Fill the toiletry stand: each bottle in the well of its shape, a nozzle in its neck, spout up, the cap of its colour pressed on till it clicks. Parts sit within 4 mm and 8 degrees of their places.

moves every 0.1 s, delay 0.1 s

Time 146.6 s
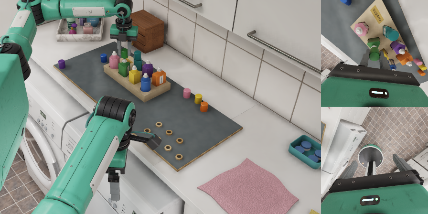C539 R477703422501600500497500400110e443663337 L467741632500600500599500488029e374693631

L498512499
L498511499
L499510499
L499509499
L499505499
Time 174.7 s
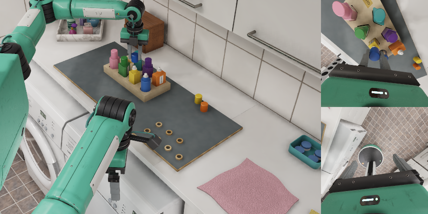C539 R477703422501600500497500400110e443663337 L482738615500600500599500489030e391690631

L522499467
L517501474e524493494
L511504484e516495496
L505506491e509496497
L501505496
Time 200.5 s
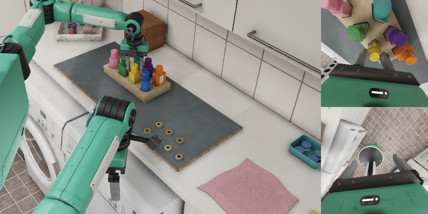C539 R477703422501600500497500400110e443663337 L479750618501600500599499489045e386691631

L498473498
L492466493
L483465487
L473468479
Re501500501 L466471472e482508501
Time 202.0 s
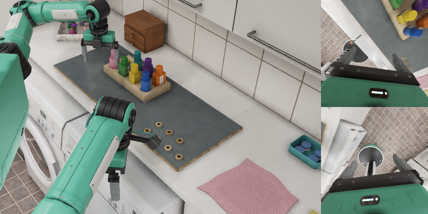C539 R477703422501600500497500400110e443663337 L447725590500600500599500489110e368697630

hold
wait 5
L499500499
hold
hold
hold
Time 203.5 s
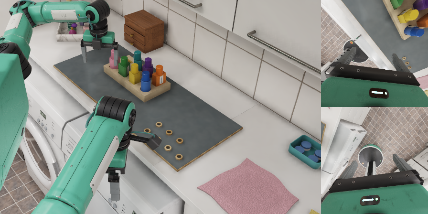C539 R477703422501600500497500400110e443663337 L447725590500600500599500489110e368697630

hold
hold
hold
hold
hold
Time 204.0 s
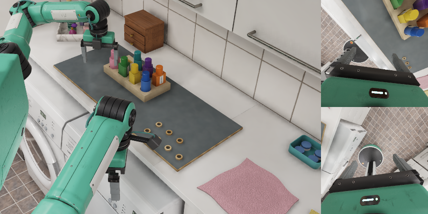C539 R477703422501600500497500400110e443663337 L447725590500600500599500489110e368697630

done
